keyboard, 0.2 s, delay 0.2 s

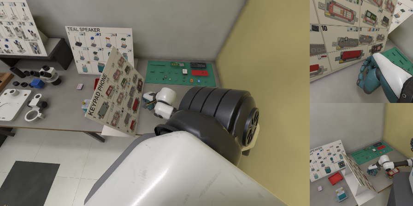R -49 657 353, -17 98 -14, -55 3 84, 0, tips 17 35 106, 19 55 108, 7 43 67, -10 41 60, -21 40 54. Base. Head -50 60. Camera 684, 0 87 50, 100 0 0

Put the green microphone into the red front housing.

> a1 s3 e1
